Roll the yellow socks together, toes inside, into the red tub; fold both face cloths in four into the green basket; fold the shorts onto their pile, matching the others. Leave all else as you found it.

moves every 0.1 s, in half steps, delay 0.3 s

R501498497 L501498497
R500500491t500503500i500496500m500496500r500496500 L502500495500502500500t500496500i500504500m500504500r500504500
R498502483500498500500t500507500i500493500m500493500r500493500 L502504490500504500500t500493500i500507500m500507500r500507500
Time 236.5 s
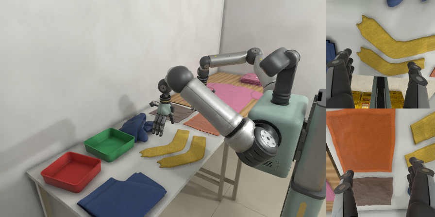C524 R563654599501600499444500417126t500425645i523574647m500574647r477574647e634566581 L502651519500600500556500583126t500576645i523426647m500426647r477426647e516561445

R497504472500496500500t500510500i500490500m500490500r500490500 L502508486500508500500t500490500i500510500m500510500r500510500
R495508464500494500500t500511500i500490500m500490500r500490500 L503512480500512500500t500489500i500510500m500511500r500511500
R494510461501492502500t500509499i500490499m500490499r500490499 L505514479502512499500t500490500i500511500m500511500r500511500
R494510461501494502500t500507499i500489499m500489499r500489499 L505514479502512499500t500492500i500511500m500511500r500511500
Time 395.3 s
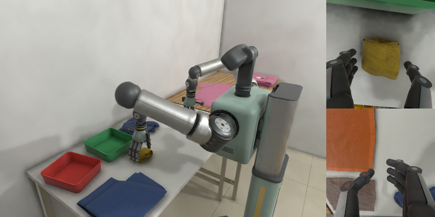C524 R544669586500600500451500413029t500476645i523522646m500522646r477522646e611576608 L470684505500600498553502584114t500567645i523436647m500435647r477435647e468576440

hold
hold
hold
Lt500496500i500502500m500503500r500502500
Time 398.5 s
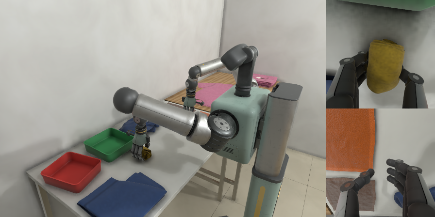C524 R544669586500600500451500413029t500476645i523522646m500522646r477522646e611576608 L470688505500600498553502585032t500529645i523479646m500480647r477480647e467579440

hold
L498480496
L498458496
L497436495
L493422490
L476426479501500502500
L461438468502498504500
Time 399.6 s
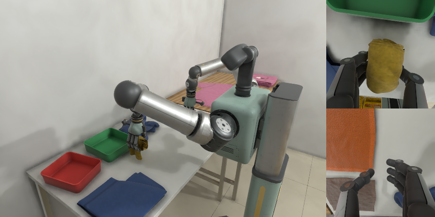C524 R544669586500600500451500413029t500476645i523522646m500522646r477522646e611576608 L465669501498600499553501585032t500529645i523480646m500480647r477480647e470570431

L440460456504496504500
L438464457503498505500
L435472461504498507500
L432480463504496507500
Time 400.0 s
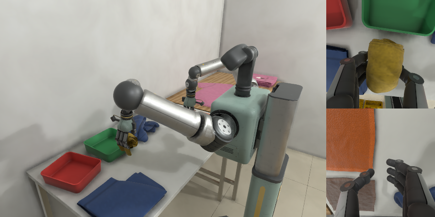C524 R544669586500600500451500413029t500476645i523522646m500522646r477522646e611576608 L452659491495600503551500586032t500529645i523480646m500480647r477480647e473567419

L430484464504496507500
L428484465502496508500e504498494
L427486463502494508500
L430484464504496507500
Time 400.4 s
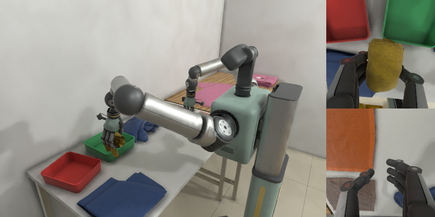C524 R544669586500600500451500413029t500476645i523522646m500522646r477522646e611576608 L435652482490599506549499587032t500529645i523480646m500480647r477480647e474568411

L436486467504496507500
L442488469503496505500
L457492477502498504500
L470492484502498504500
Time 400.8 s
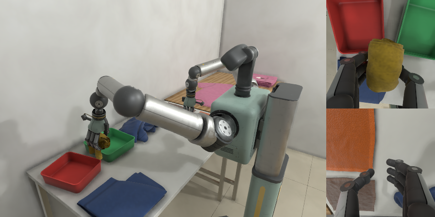C524 R544669586500600500451500413029t500476645i523522646m500522646r477522646e611576608 L418649474485599508546500589032t500529645i523480646m500480647r477480647e474568409

L485494492
hold
L504498500499500503500
hold
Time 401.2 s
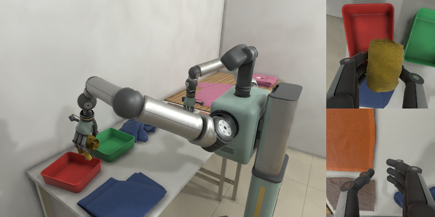C524 R544669586500600500451500413029t500476645i523522646m500522646r477522646e611576608 L410648469483598509544500590032t500529645i523480646m500480647r477480647e474569409

L502498499
hold
hold
hold
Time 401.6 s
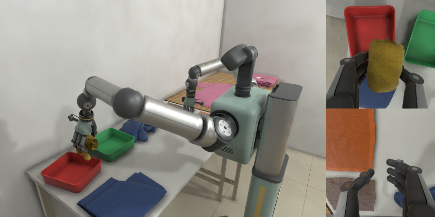C524 R544669586500600500451500413029t500476645i523522646m500522646r477522646e611576608 L409648469481598509544500590032t500529645i523480646m500480647r477480647e474569409

hold
hold
hold
hold
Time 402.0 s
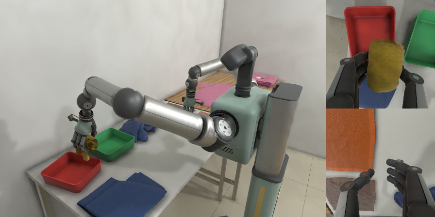C524 R544669586500600500451500413029t500476645i523522646m500522646r477522646e611576608 L409648469481598509544500590032t500529645i523480646m500480647r477480647e474569409

L491506500499498498500
L479518502499496498500
L465530502499494498500
L456534502501492497500
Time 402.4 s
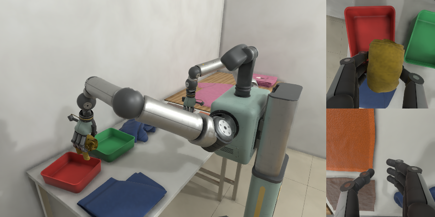C524 R544669586500600501451500413029t500476645i523522646m500522646r477522646e611576608 L409648469482598509544500590032t500529645i523480646m500480647r477480647e474569410

L456536502501492497500e476534546
L461540502499494498500e475538548
L467548501499494498500
L476550501
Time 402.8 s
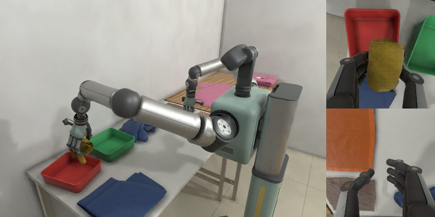C524 R544669586500600501451500413029t500476645i523522646m500522646r477522646e611576608 L400655470484598507540500592032t500529645i523480646m500480647r477480647e470574418

L486554498e483544515
L490556498
L490558494
L489556492
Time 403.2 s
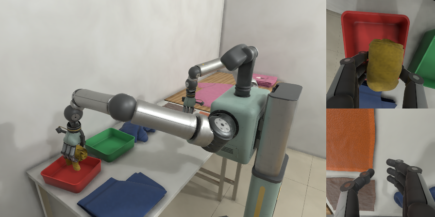C524 R544669586500600501451500413029t500476645i523522646m500522646r477522646e611576608 L394665470485599506536500593032t500529645i523480646m500480647r477480647e467580424

L487550488e489542510
L486542485e490540512
L488532486e494530510
L494520492
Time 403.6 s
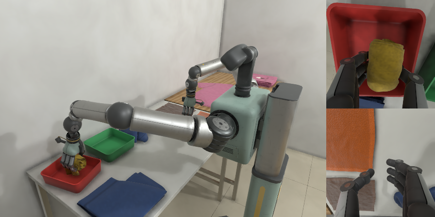C524 R544669586500600501451500413029t500476645i523522646m500522646r477522646e611576608 L390679469485599506537500593031t500529645i523480646m500480647r477480647e463591425

L497508495
hold
L502498499
hold
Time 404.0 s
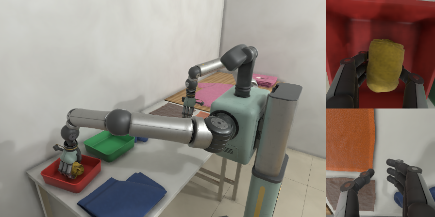C524 R544669586500600501451500413029t500476645i523522646m500522646r477522646e611576608 L388686466484599506537500593031t500529645i523480646m500480647r477480647e463595426

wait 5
Lt500501500i500500501m500499500
Lt500506501i500492502m500492501r500492501
Lt500516501i500480501m500479501r500479501
Lt500520501i500474500m500477501r500477501
Lt500517500i500478499m500478499r500478499
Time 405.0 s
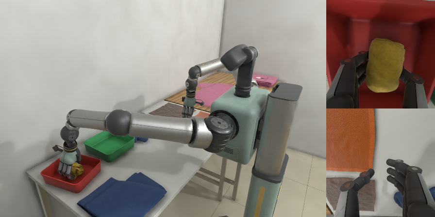C524 R544669586500600500451500413029t500476645i523522646m500522646r477522646e611576608 L388686466484599506537500593032t500529645i523479647m500480647r477480647e463595426

Lt500511499
Lm500492499
hold
hold
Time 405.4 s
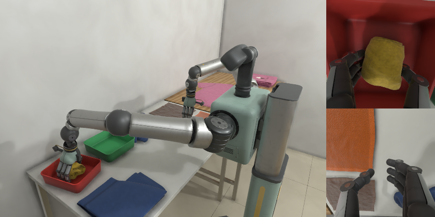C524 R544669586500600500451500413029t500476645i523522646m500522646r477522646e611576608 L387686466484599506537500593074t500547646i523455647m500456648r477456648e463595426

Lr500499500
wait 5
L504498500
hold
hold
hold
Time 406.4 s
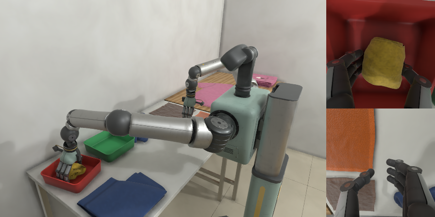C524 R544669586500600500451500413029t500476645i523522646m500522646r477522646e611576608 L388686466484599506537500593082t500551645i523451647m500451647r477451647e463595426

L503496501
L503490501
L502482499
L504476498
L504470498
L502466499
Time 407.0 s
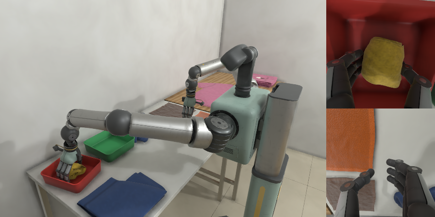C524 R544669586500600500451500413029t500476645i523522646m500522646r477522646e611576608 L388685467484599506537500593082t500551645i523451647m500451647r477451647e463594426

L502466499
L504468498
L502468499
L504468498
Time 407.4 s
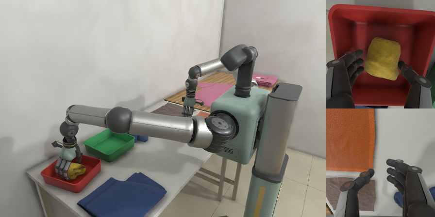C524 R544669586500600501451500413029t500476645i523522646m500522646r477522646e611576608 L388680466484599506537500593082t500551645i523451647m500451647r477451647e463592426

L504468500
L504470500
L502474499
L502478499
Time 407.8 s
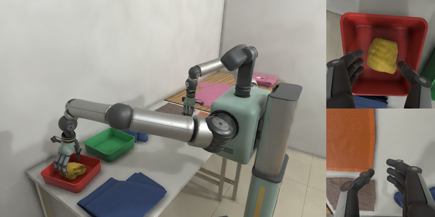C524 R544669586500600500451500413029t500476645i523522646m500522646r477522646e611576608 L388673466484599506537500593082t500551645i523451647m500451647r477451647e464588426

L502484499
hold
hold
L504498498
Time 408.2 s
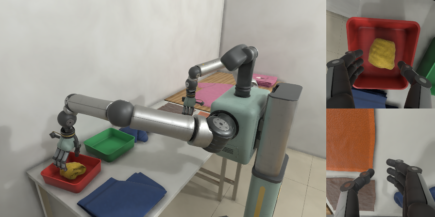C524 R544669586500600500451500413029t500476645i523522646m500522646r477522646e611576608 L388667466484599506536500593082t500551645i523451647m500451647r477451647e465586426

hold
L506496499t500502500i500498500m500498500r500498500
L521486492500504500500t500505500i500494500m500495500r500495500
L539472480500508500500t500509500i500491500m500492500r500491500
L559460470500510500500t500511500i500489500m500489500r500489500
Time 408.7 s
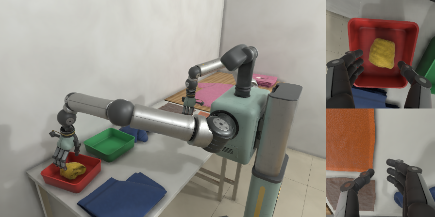C524 R544669586500600500451500413029t500476645i523522646m500522646r477522646e611576608 L388666466484599506537500593083t500551645i523451647m500451647r477451647e465585426

L575456462500512500500t500511500i500490500m500490500r500490500
L584466458500514500500t500509500
L586478457499512498500
L587486456498512496500t500502500
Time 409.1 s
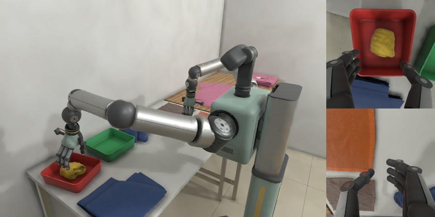C524 R544669586500600500451500413029t500476645i523522646m500522646r477522646e611576608 L400659461485599507543500590103t500561645i523440647m500440647r477440647e469580410

L588488458498512496500e532500430
L581490461498510496500e532496443
L574490465498508496500e529502452
L557494471498506496500e523502466
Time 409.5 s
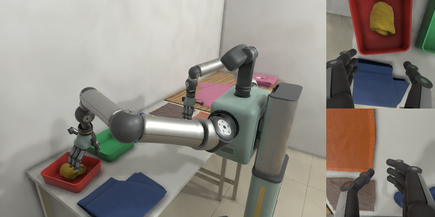C524 R544669586500600500451500413029t500476645i523522646m500522646r477522646e611576608 L418656451486599508552500586111t500565645i523437647m500437647r477437647e476581390

L539494480498504496500e517494480
L521496489e507494492
Le500496500
hold
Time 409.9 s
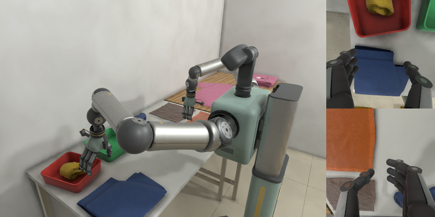C524 R544669586500600500451500413029t500476645i523522646m500522646r477522646e611576608 L431654445488599508556500583111t500565645i523437647m500437647r477437647e482581381

hold
L522498495e509496491
L546496488e521496476
L563494484e528496468
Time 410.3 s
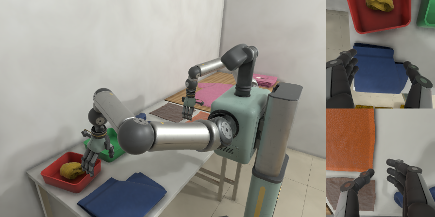C524 R544669586500600501451500413029t500476645i523522646m500522646r477522646e611576608 L432654445489599508556500583111t500565645i523437647m500437647r477437647e483581380

L550496488e520496478
L522500495e508496494
L504500500
hold
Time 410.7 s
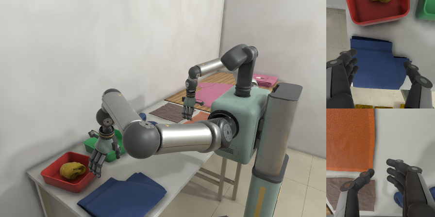C524 R544669586500600501451500413029t500476645i523522646m500522646r477522646e611576608 L441654442489599508556500583111t500565645i523437647m500437647r477437647e487581376

hold
Lr500499499
Lt500502500i500493498m500498500r500493498
Lt500505501i500482495m500494500r500482495
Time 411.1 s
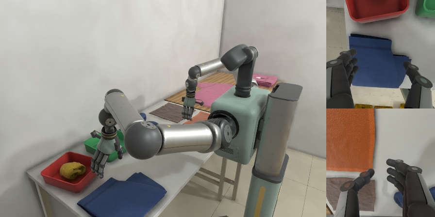C524 R544669586500600500451500413029t500476645i523522646m500522646r477522646e611576608 L442654442489599508556500583111t500565645i523437647m500437647r477437647e488581374

Lt500508500i500470489m500491499r500469488
Lt500505501i500469486m500491500r500469485
Lt500506500i500478487r500478487
Li500488491m500498500r500489492
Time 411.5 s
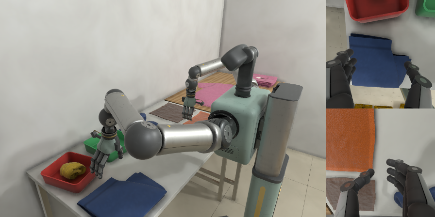C524 R544669586500600501451500413029t500476645i523522646m500522646r477522646e611576608 L442654442489599508556500583121t500570645i523421643m500432647r477421643e488581374

Lt500503499r500496497
Lr500497498
Ri500501501r500501501
Rt500493503i500512503m500507503r500513503
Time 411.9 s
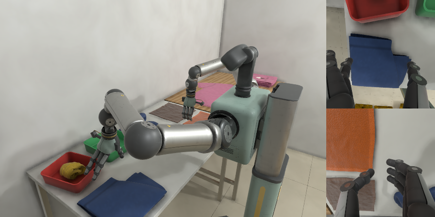C524 R544669586500600501451500413029t500476645i523522646m500522646r477522646e611576608 L442654442489599508556500583126t500576645i523399630m500426647r477399630e488581374

Rt500478505i500537503m500524505r500537503
Rt500459503i500564492m500537503r500564492
Rt500457499i500561485m500541498r500561486
Rt500464495i500541484m500532495r500542484
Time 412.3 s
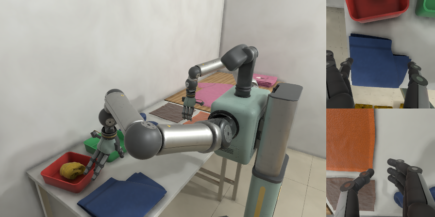C524 R544669586500600501451500413035t500474646i523528648m500526648r477528648e611576608 L442654442489599508556500583126t500576645i523398629m500426647r477397629e488581374

Rt500480495i500519489r500517490
Rt500490496i500510493r500508494
Ri500508494r500505496
Rt500499499i500507495m500499500r500509492 L504498503t500498500m500502500
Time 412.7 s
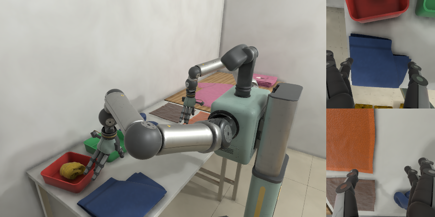C524 R544669586500600501451500413125t500429647i523593636m500571647r477594636e611576608 L442654442489599508556500583126t500576645i523398629m500426647r477397629e488581374

R504500498500494500500t500503500m500495500r500507494 L515502517500496500500t500494500m500505500
R506500495500486500500t500507500m500491500 L529504535499490498500t500491500m500508500e485488523
R507500492499480498500t500510500m500490500 L542506553497482495500t500489500m500510500e476476541
R509500491499476498500t500510499m500489499 L552508568496478493500t500489500m500510500e473462558
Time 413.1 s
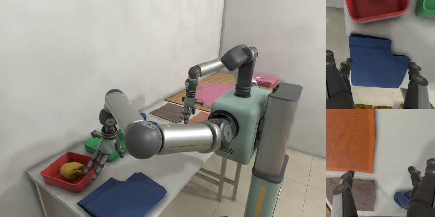C524 R544669586500600501453500412126t500427645i523602629m500572647r477599633e611576608 L443654444489599508555500584126t500574645i523398629m500429647r477397629e487580375

R509502491498474501500t500509499m500489499 L555508573496476493500t500491500m500511500e475456566
R509500491498472501500t500507500m500489500 L557508572498476492500t500493500m500511500e477460570
R511500490500472500500t500506500m500489500 L557508572498476492500t500494500m500511500
R510500488500472500500t500506500m500489500 L557510572499476494500t500494500m500511500
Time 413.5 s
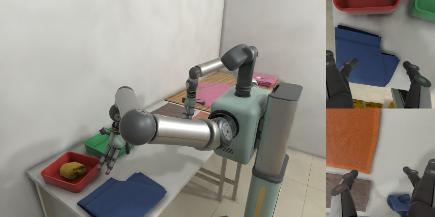C524 R545669584501600500466500406105t500437645i523603629m500560647r477602629e611575608 L452656455492600504544500590106t500563645i523398629m500440647r477397629e484575383

R508500489500472500500t500507500m500488500 L557510572499474494500t500493500m500511500
R509500491500474500500t500508499m500488500 L555510569498474492500t500492500m500511500
R509500491500474500500t500509499m500488500 L553510561499472494500t500492500m500511500e490484568
R510500488499472498500t500509500m500488500 L553510552499470498500t500491500m500512500
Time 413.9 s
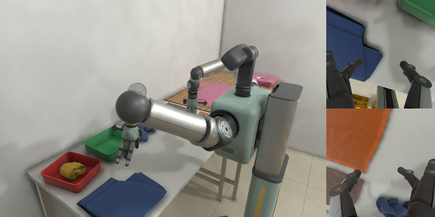C524 R547669582500600500487500401086t500444645i523603629m500547646r477603629e612575608 L464658472497600501526500597086t500556645i523398629m500452647r477397629e479567398

R510500488497472499500t500509500m500488500e498494496 L552510545500470500500t500491500m500512500
R508500489498474501500t500509500m500488500 L551510544502470499500t500491500m500512500
R507500487500474500500t500509500m500488500 L550510542500468500500t500492499m500512499
R508500489500472500500t500510500m500495500 L551512544500468500500t500491499m500506499
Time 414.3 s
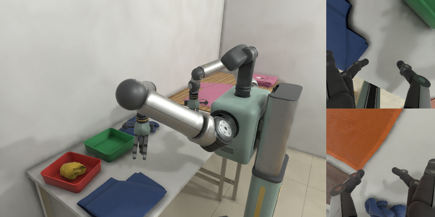C524 R549670580501600499511499401061t500453645i523603629m500531647r477603629e613575607 L477661487500600499502501600062t500546646i523398629m500467647r477397629e476563417

R508500489500472500500t500511500m500495500 L551512544500468500500t500490500m500506500
R510500488500474500500t500512500m500497500 L551510544499468498500t500489500m500504500
R510500488500474500500t500512500 L550510542501470497500t500488500e503500559
R508500489500472500500t500512500 L551512544502468499500t500488500
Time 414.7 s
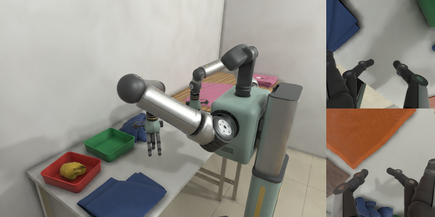C524 R550670578501600498532498405041t500464645i523603629m500522647r477603629e613575607 L489664496500600498477502597042t500537645i523398629m500477646r477397629e475563430

R508500489499472498500t500503499m500494498 L550512542500468500500t500497499m500506498
R508500489499472498500t500509497i500497502m500483494r500497502 L551510544500468500500t500491497i500504503m500517494r500503502
R508500489500474500500t500502500i500500499m500501500r500500499 L549510543500470500500t500498500i500499500m500500501r500501500
R509500487500474500500t500502500i500500499m500501501r500501499 L551512544500470500500t500496501m500495502
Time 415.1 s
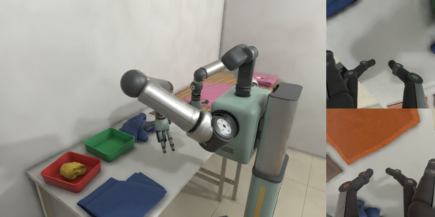C524 R552671576501600499548498413027t500475645i523603629m500519647r477603629e613575607 L499666505501600498457502590028t500526645i523398629m500480646r477397629e475563440

R509500487500472500500t500501501i500502498m500509503 L551512544500468500500t500500501i500498498m500496502
R508500489500474500500i500501500e498494496 L550510542500470500500t500498501i500499499m500496501
R506500490498476501500e497494495 L547510539501472497500r500500501
R505500488497478499500 L541508533501474497500r500500501
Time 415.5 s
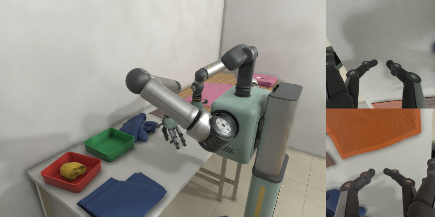C524 R554671574502600498567497426020t500478644i523602629m500516646r477603629e613575607 L511669517502600497435503576022t500522645i523398629m500483646r477399629e478566458

R505500488500482500500i500499500 L532506524500480500500t500499500m500498500r500499500
R504498494500488500500 L522504518500486500500e514502527
R503498496500494500500 L513502507
Ri500504496
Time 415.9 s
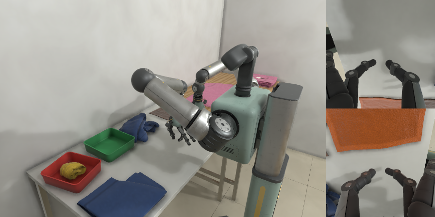C524 R555671572502600498579497438022t500479645i523602629m500518646r477603629e613574607 L520671525503600497422504562022t500521645i523398629m500482647r477397629e481569468

R500498496i500504496
Ri500504496
Ri500504496
Ri500504496
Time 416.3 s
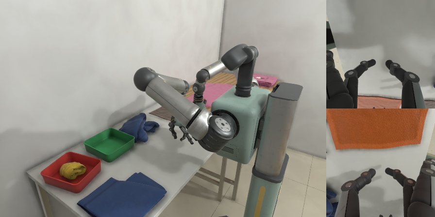C524 R555671572503600498580497441022t500479645i523599632m500518646r477603629e613574607 L521672526503600497420504560023t500521645i523398629m500481646r477398630e482568470

Ri500504496 L499500498
hold
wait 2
Ri500504496 B499497500
B497490500
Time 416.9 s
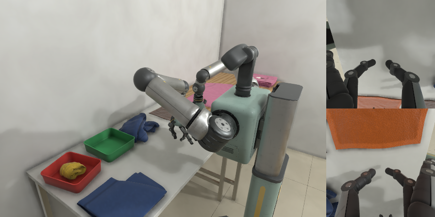C524 R555671572503600498580497441022t500479645i523599633m500518646r477603629e613574607 L521672526503600497420504560023t500521645i523398629m500481646r477398630e482569470

B493479500
B489468500
Ri500504496 B486458500
B484451499
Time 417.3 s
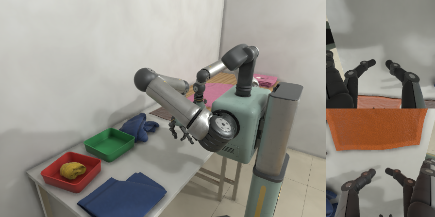C524 R557671573503600498580497441022t500479645i523598633m500518646r477603629e615574608 L523672527504600498420504560023t500521645i523398629m500481646r477398630e484569471

B482444499
B481441500
Ri500504496 B480440500
B479439500
